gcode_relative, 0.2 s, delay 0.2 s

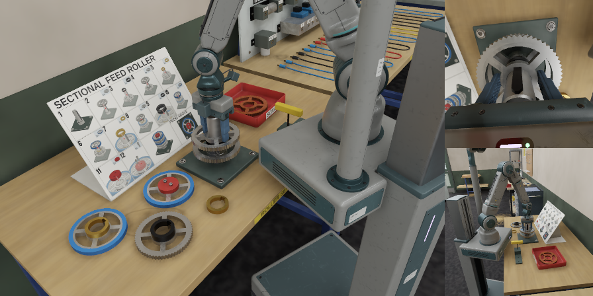R 295 277 104, 0 -1 -100, -94 -33 1, 61. Base. Camera -475 663 682, 71 -37 -59, -51 -86 -7

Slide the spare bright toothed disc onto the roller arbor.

G91 G1 X-0.1 Y0.0 Z-0.9 A0.0 B0.0 C0.0 S50.9
